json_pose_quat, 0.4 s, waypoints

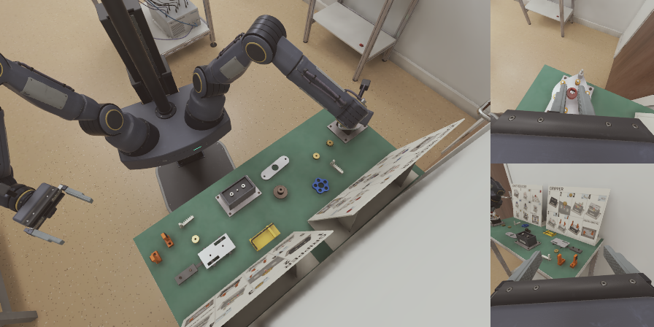R 406 -313 213, 68 71 -20, 73 -67 11, 110. L 376 623 111, -38 59 -71, 84 54 0, 18. Base. Camera 777 53 890, -43 15 -89, 41 91 -4
{"right": {"position": [0.406, -0.313, 0.213], "rotation": [0.216, -0.694, -0.343, -0.595], "gripper": 0.110}, "left": {"position": [0.376, 0.623, 0.111], "rotation": [0.333, -0.446, -0.811, -0.180], "gripper": 0.018}, "base": [0.000, 0.000, 0.000]}

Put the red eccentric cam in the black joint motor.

{"left": {"position": [0.376, 0.624, 0.108], "rotation": [0.331, -0.445, -0.812, -0.183], "gripper": 0.000}}
